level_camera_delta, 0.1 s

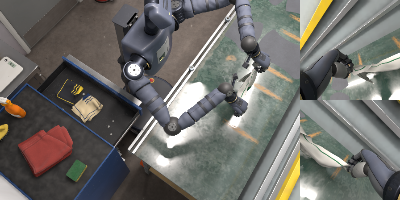R 452 1354 509, 3 100 6, 89 0 -45, 0, tips 16 47 122, 21 57 126, 5 54 124, -13 51 121, -28 53 109. L 564 1270 702, 6 99 9, -93 3 36, 0, tips 15 -46 122, 21 -58 125, 4 -54 123, -12 -52 122, -27 -54 109. Base. Camera 1581, -1 92 38, 100 2 0

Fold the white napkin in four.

R500478488490501506500t501512494i499488495m500497499r500500500l500500500 L502505496501505500500t503484492i499513494m501503499r500500500l500500500 B500500500
